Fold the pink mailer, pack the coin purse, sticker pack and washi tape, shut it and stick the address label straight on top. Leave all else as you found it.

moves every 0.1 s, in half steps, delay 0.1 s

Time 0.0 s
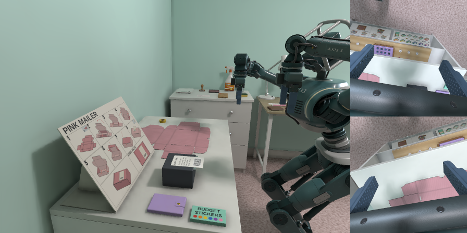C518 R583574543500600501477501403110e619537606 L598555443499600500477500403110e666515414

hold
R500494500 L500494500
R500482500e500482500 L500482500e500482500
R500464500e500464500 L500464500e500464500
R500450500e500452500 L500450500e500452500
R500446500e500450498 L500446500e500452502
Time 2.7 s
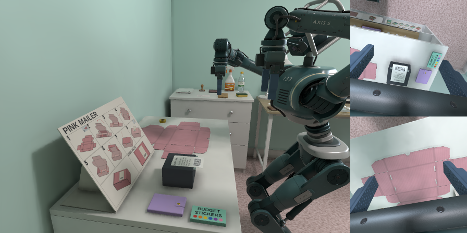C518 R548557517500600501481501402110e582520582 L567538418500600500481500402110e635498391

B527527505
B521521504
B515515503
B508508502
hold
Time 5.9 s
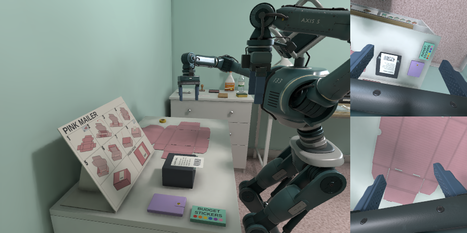C518 R515576546500599483402497481080e577530597 L556538409499600500482500402110e625498383

R470582552491570493500
R480564536495552495500
R489536518498528498500
hold
hold
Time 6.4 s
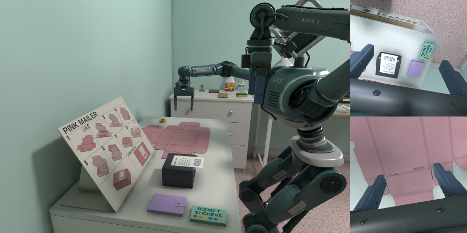C518 R510590555496598479402500521080e578537602 L556538409499600500482500402110e625498383

R500500500500500500500
R500500500
L498502500
L495504497496498503500
L491508493495498505500
L486512492491496508500
L480516489488494510500
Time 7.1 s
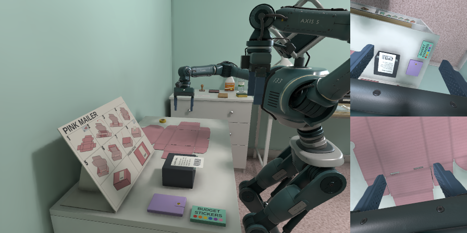C518 R510590555496598479402500521080e578537602 L555539408497600497483497401110e625498383

L475520486484494513500e498500500
L471522483482494515500e495502497
L466522481481496520500e497502496
L462522480480496524500e498498500
L456520483478498528500e498500500
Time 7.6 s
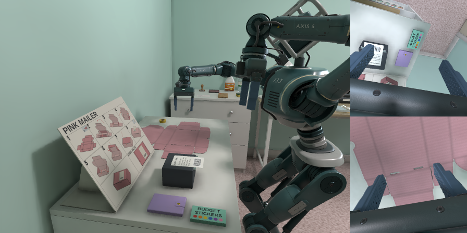C518 R510590555496598479402500521080e578537602 L548544404484597481490480403110e624497383

L451518486477502530500
L444516493480508534500
L440510502482514540500
L431502514487522543500e499508492
L428494529490532546500e498512490
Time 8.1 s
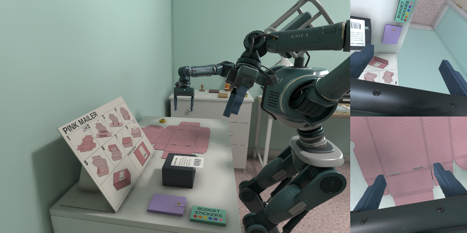C518 R510590555496598479402500521080e578537602 L533548402454583467494460409110e623498383

L425486547494540548500e497518484
L428476567498550549500e499524480
L435464582501558551500e498532476
L447452592503564552500e497542470
L457438593503566554500e495556462
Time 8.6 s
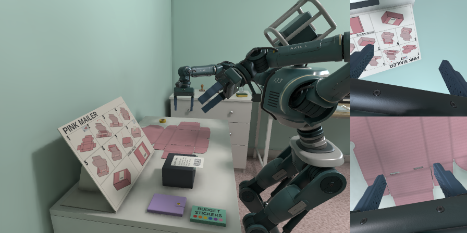C518 R510590555496598479402500521080e578537602 L515542417415553492476450417110e622505377

L465422579500568559500e492576455
L473410555493564564500e489596451
L484412535482558570500
L496428533474552572500
L508448543466548573500
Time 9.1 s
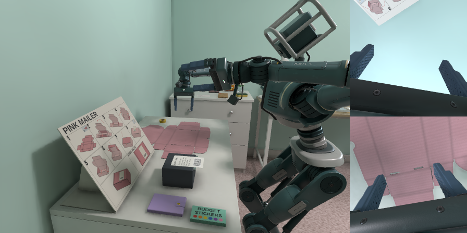C518 R510590555496598479402500521080e578537602 L508522433410505543468427440110e619527367

L518468558462548572500
L529486572457548570500
L537504583453548571500e433564497
L543522594449548572500e426554505
L548540599445548570500
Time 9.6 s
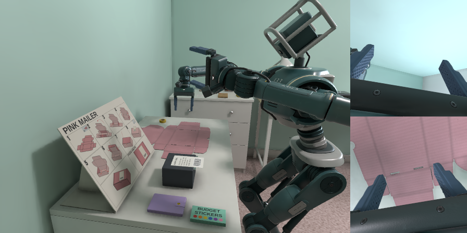C518 R510590555496598479402500521080e578537602 L514517450443480580507402481110e603545365

Re500500498 L551558597443550571500e422526520
Re502500500 L552574588443552569500e423512524
L550586581441552567500e422500528
Re502498500 L544596565438550564500e428488531
L534602547436550562500e433478534
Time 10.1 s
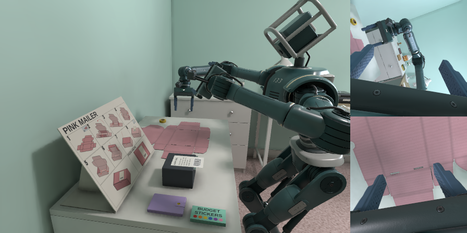C518 R510590555496598479402500521080e578537602 L527535474491509599563424512110e583548371

L525602526435548558500e437470537
L512600508436546552500e445464536
L500592490435544548500e452458537
L491582473437542545500e461452535
L481566461438538539500e467452534
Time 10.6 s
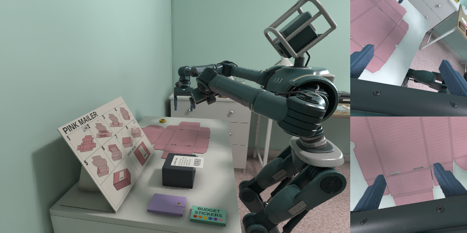C518 R510590555496598479402500521080e578537602 L531560477512564576595471509110e570538380

L473552450439532535500e473452533
L468538447442528530500e479456530
L468526443448524527500e486456527
L468514445453520522500e490458526
L470504446457516520500e494460523
